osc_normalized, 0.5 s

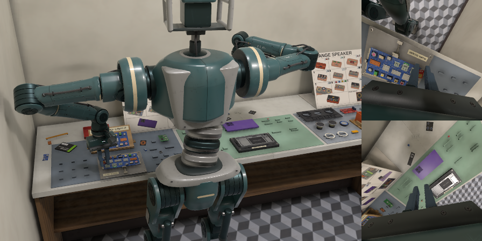R 401 -329 241, 1 1 -100, -49 -87 -1, 15. L 188 319 55, -8 -2 -100, -20 98 0, 15. Base. Camera -1133 382 953, 84 -24 -48, -27 -96 1

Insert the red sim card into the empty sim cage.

[0.000, 0.000, 0.000, 0.000, 0.000, 0.000, 0.73, -0.039, -0.060, -0.045, -0.002, 0.015, -0.179, 0.76, 0.000, 0.000, 0.000]
